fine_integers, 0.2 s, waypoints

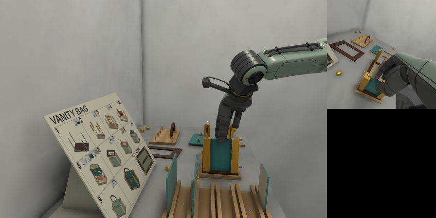R 687 141 140, 17 -4 -98, -4 -100 4, 20, tips 19 37 148, 31 75 150, 8 76 150, -13 48 79. Base. Camera 724 942 373, 18 -97 -18, -98 -19 -1
68672,14104,13993,30884,-588,2637,1975,1896,3669,14848,3077,7537,15012,834,7571,14972,-1323,4839,7931,0,0,0

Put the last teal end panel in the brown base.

68133,14838,16079,30881,95,2541,1978,1893,3683,14847,3075,7545,15011,830,7502,14971,-1326,4839,7932,-19,0,2
